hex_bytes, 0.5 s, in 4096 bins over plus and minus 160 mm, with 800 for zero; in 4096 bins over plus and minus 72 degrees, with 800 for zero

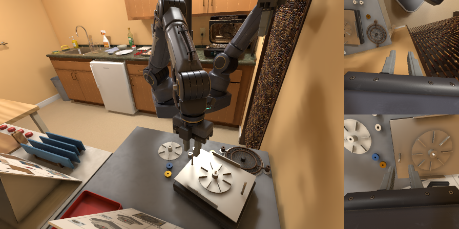R 41 382 358, 0 100 0, 77 0 -64, 28. L 313 86 617, 0 100 0, 64 0 77, 24. Base. Camera 539, -3 56 83, 100 6 0

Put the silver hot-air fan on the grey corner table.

85FBAC7FA800800800BED7FB803801800800800C7C800800800
